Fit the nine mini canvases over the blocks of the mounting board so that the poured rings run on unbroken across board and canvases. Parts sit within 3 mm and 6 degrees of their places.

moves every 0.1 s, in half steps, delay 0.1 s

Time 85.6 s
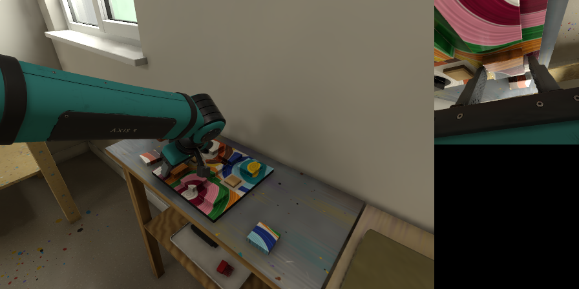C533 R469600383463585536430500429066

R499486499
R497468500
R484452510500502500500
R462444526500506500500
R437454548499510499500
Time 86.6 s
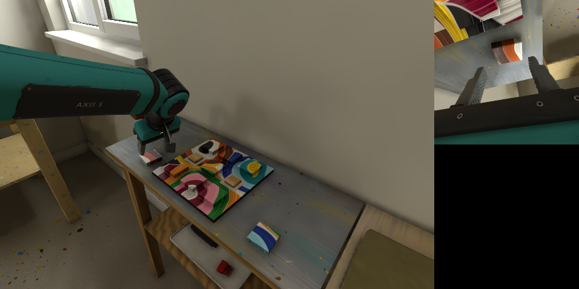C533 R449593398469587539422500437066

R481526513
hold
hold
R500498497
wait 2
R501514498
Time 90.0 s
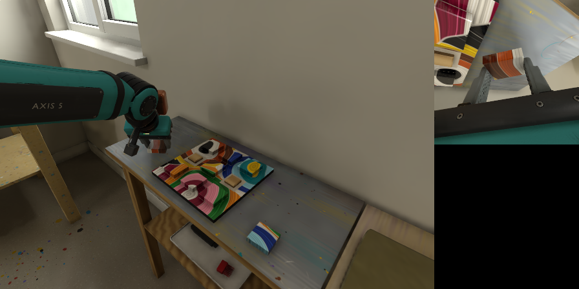C533 R457591398505587550401499511051

R520494496500548498500
R519494494500548498500
R519494495500548500500
R520496495500546500500
R520496496502546499500
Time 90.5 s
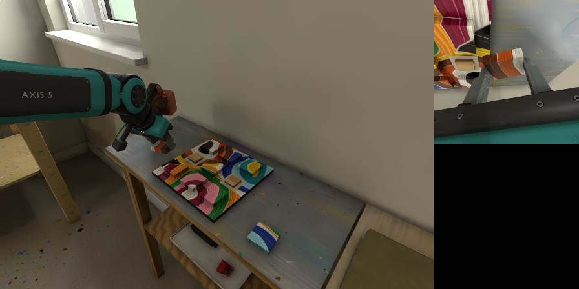C533 R461591398522587545410500544051

R520496494502546499500
R518496496500548500500
R519496496500548500500
R520498496499548498500
R520496494499546499500
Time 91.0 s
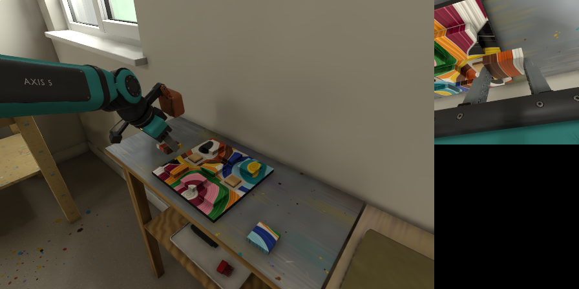C533 R466590397538587533435500576051

R518498494498546499500
R519498494500546500500
R519498496500546500500
R521498495500546500500
R520498496500548500500
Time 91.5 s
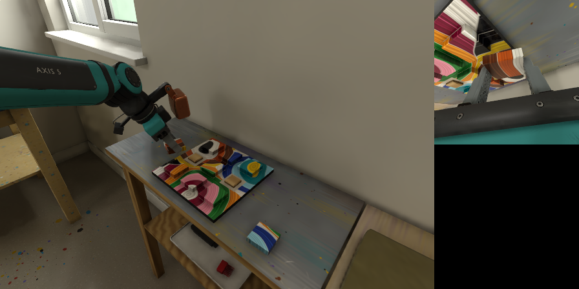C533 R471591396547587517466500594051

R519498494501548498500
R518498495500546500500
R519500496498546500500
R519500494498546500500
R520502495500546500500
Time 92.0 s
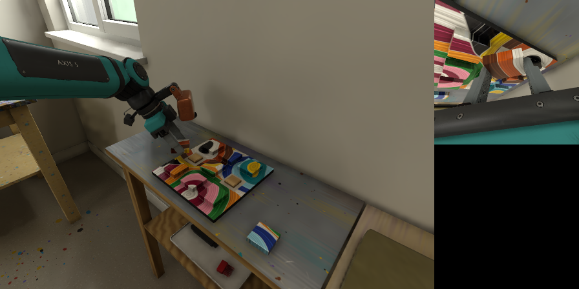C533 R475591395550587499502500600051

R520500494500546500500
R520500494500546500500
R519500495500548500500
R519502495500548498500
R522504495500546500500
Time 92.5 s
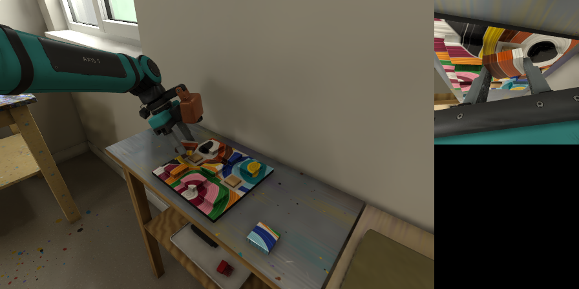C533 R479591395546587481538500592051

R520506496498546501500
R520506495498544501500
R518508494499542498500
R514514495500532500500
R509516495500522500500
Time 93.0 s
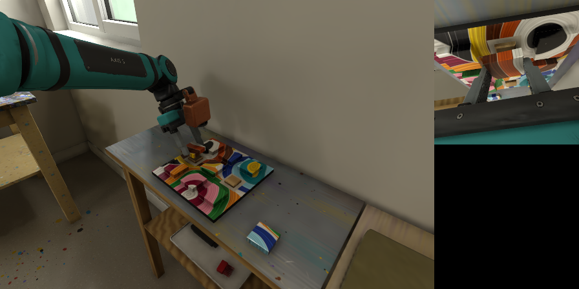C533 R483593394539586467565500576051

R504512496
hold
hold
hold
R500506500
R499514501
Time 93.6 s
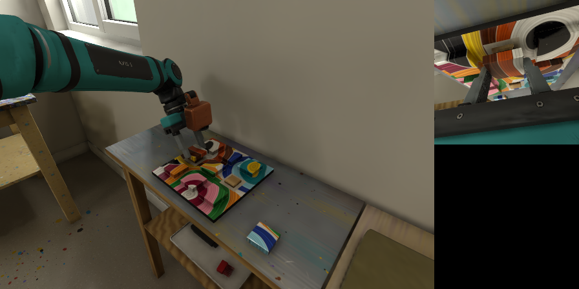C533 R484596394536586464570500572051

R497520500
R499518499
R500514497
R501510499
hold
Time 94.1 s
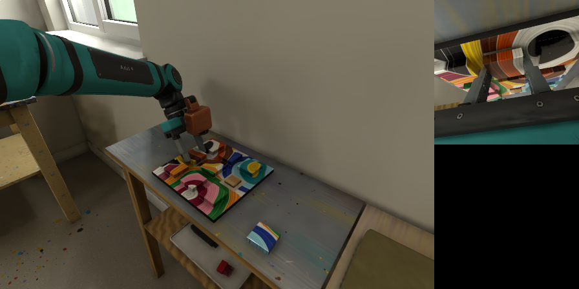C533 R484599394536586464570500572051

hold
hold
R499500499500500500515
hold
hold
R500498497
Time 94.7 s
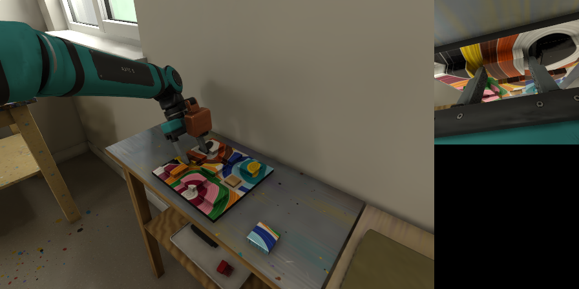C533 R484601394536586464570500572066

R501488496
R503468492
R515452472
R533448442500498500500
R551456414
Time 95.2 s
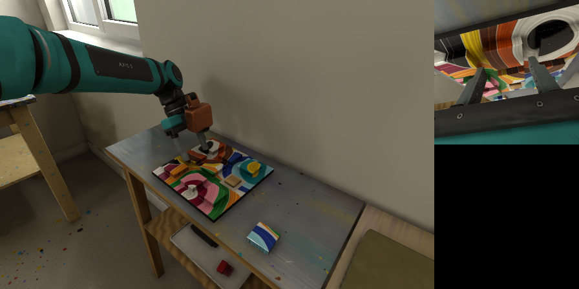C533 R485595392536586464570501572066

R560470398501496501500
R562484394
R562492391
R563494392501498499500
R562496390
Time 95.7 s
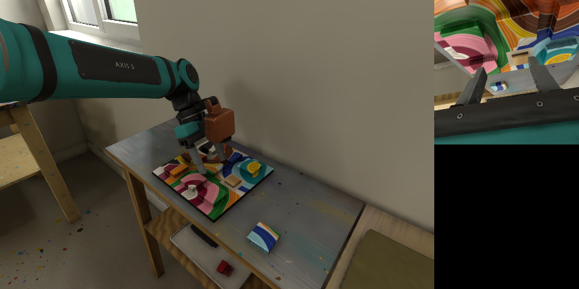C533 R499591369536587466568501573066

R562498390500496500500
R562502394
R563506394500496500500
R562508393
R560510396
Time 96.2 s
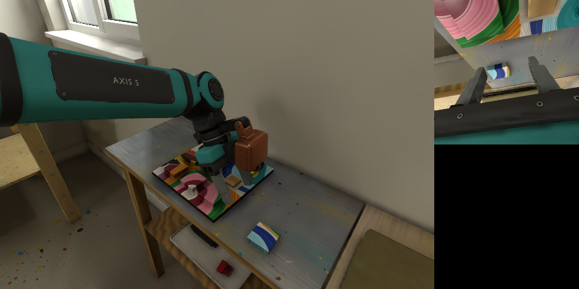C533 R513591345536587467566500575066

R557514402499498499500
R545518421
R531522444499498498500
R515520471
hold
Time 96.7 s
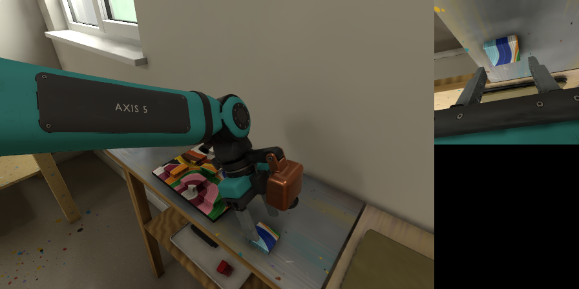C533 R524596326537587468565500576066

R500504497
hold
hold
R497512500
R497524500
R497532500
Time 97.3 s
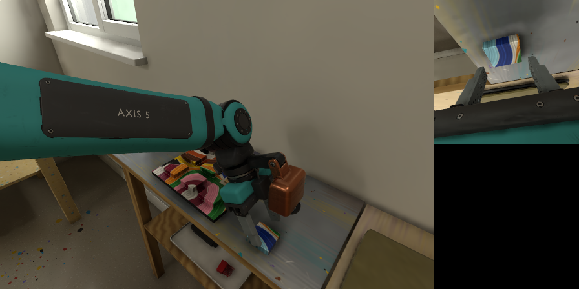C533 R524598326537587467565500576066

R499526498
R499516498
hold
hold
hold
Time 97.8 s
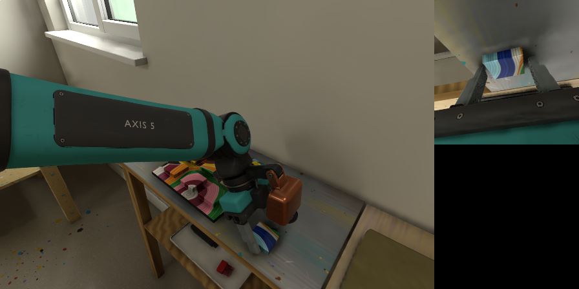C533 R524603326537587467565500576066

R497498500502500499477
hold
hold
hold
R500494500500498500500
R498476501500494500491
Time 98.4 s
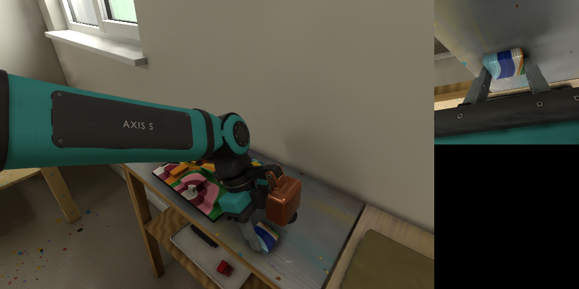C533 R524603326538587468565500576051

R498458504500490500500
R495452509500478500500
R493458516500466500500
R490468520500458500500
R490476521502456499500
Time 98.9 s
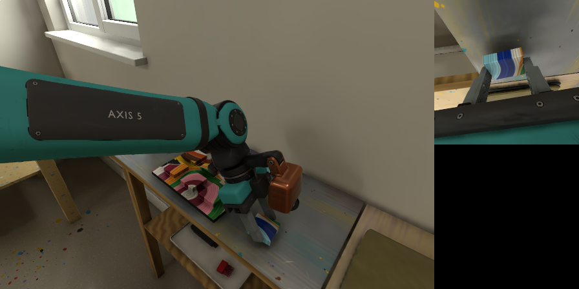C533 R524595328542587474552500585051

R491484521502454499500
R492488520500454500500
R491490521500454500500
R490490522500454500500
R490490521502454500500
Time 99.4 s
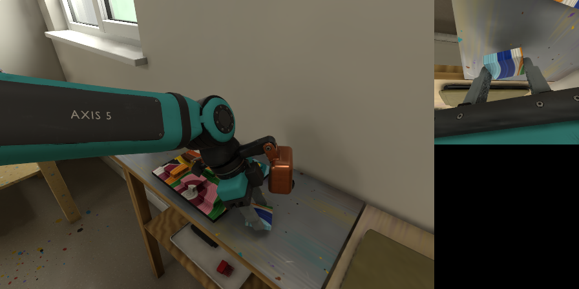C533 R522592333548587490519500598051

R491490520502456500500
R492492521502456500500
R490494522500454500500
R491496522500454500500
R489494521502454500500
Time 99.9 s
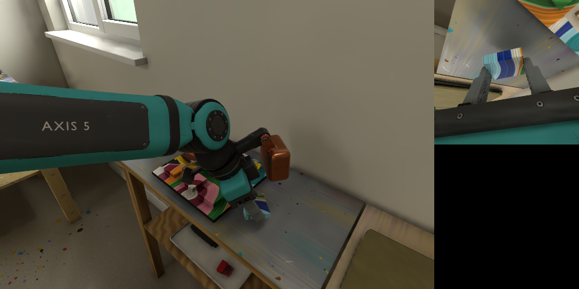C533 R520591338549587508483500599051

R492494521502456500500
R492494521502454501500
R490496522500454500500
R490496522500454500500
R490496522500456500500
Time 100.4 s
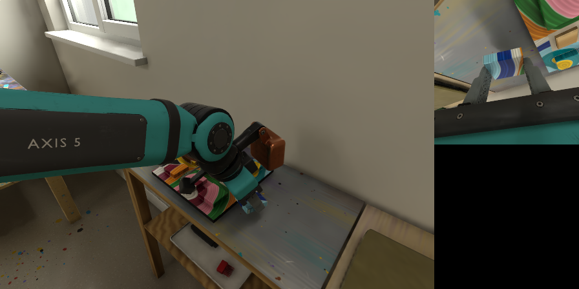C533 R519591343543587523453500588051

R492496521501454498500
R490496520501454498500
R490496521500454500500
R490496521500454500500
R492498521501454502500
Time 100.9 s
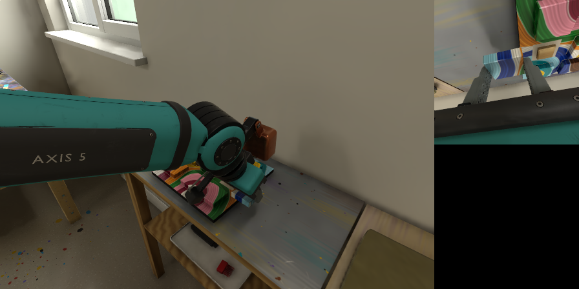C533 R517590348532587538423500563051

R490498520501454502500
R490498521500454500500
R491498521500454500500
R490498522500454500500
R491498522500456500500
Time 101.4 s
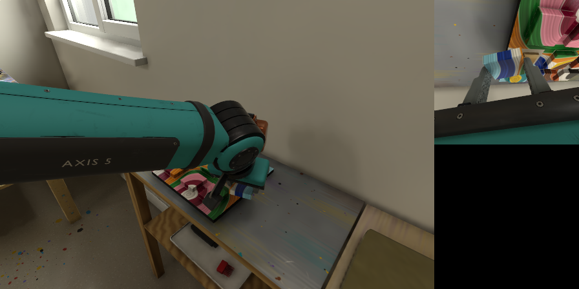C533 R515590354516587547405500532051

R490500522500456500500
R491500523502454500500
R491500520502454500500
R492500521500454500500
R492500520500456500500
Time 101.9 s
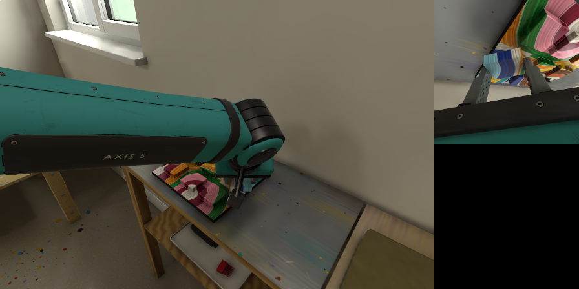C533 R513591359499587550400501496051

R490500521500454502500
R491502521500454502500
R489502522500454500500
R489502522500456500500
R490502522500456500500
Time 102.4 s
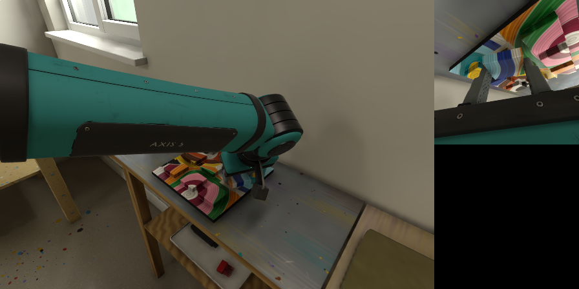C533 R511591364481587546408500461051

R490504522500456500500
R490508522500456500500
R491510518500460500500
R492512514500468500500
R495516509500478500500
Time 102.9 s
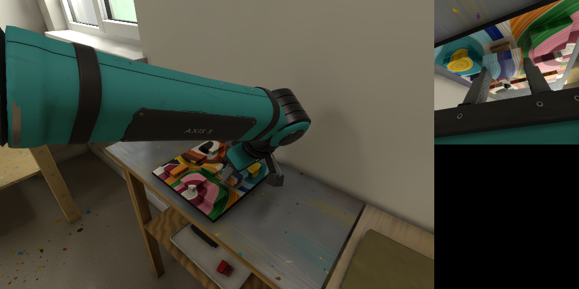C533 R510593368469587538424501435051

R496510504
hold
hold
hold
hold
R500506500500500503500
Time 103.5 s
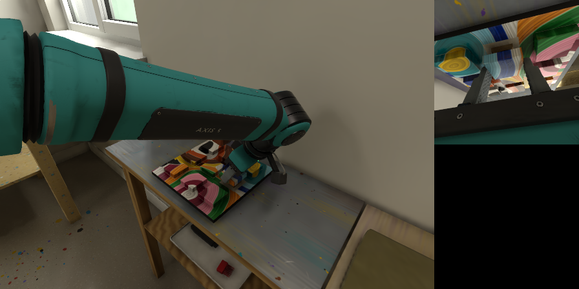C533 R509595369465587535430501428051

R500514500500502503500
R500520500
R499518499
R499514499
R499510499
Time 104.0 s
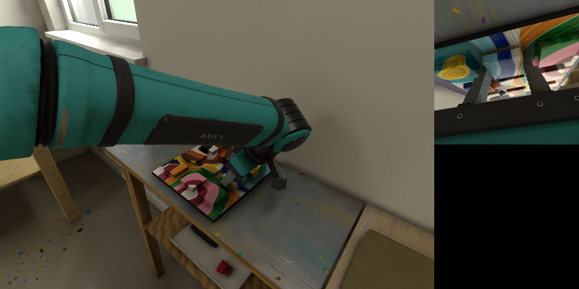C533 R509599369464586535430500429051

R497506500
hold
hold
R497500500500500500515
hold
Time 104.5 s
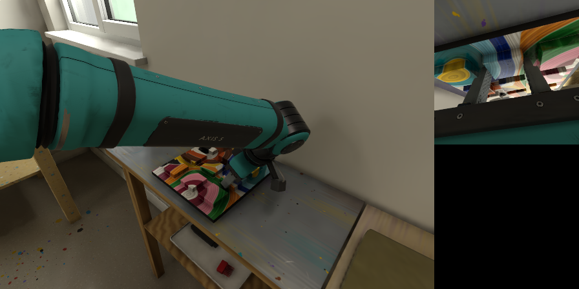C533 R509600369464587535430500429054

hold
hold
R499486499
R499468499
R499440499
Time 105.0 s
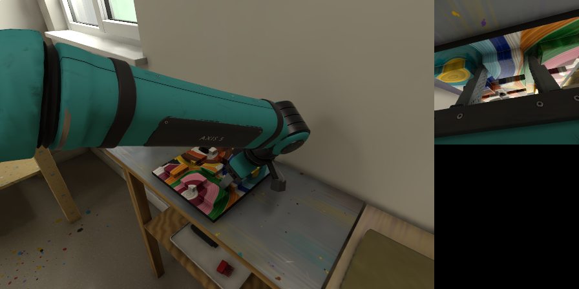C533 R509599369464587535430500429066

R497414500
R497396500
R496394501
R496410501
R496436501
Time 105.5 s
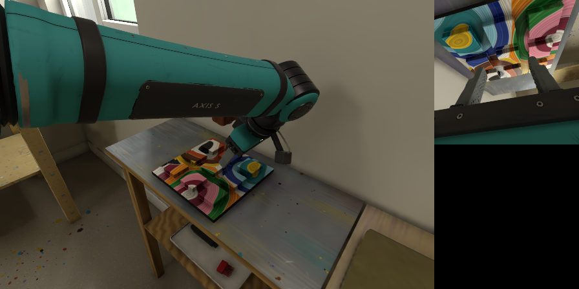C533 R509578370464587535430500429066

R497464500
R497484500
hold
hold
hold
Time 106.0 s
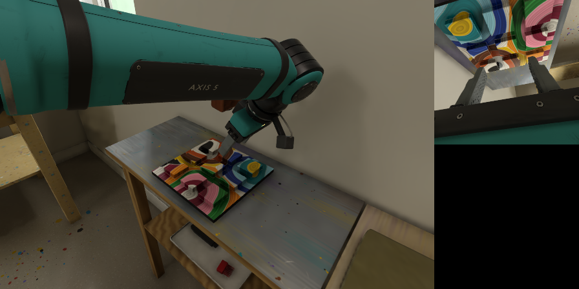C533 R509574370464587535430500429066

hold
hold
hold
hold
hold
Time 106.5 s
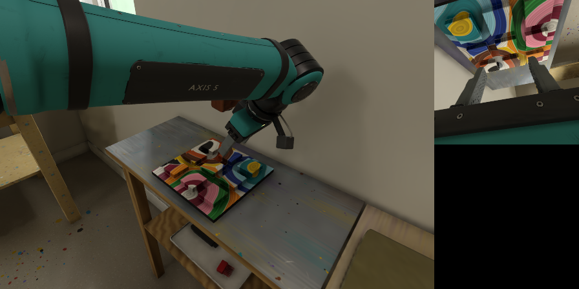C533 R509574370464587535430500429066

hold
hold
hold
hold
hold
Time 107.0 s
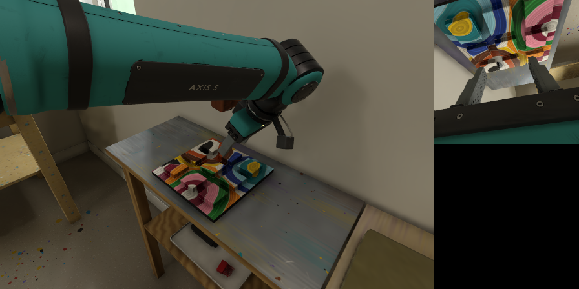C533 R509574370464587535430500429066

done
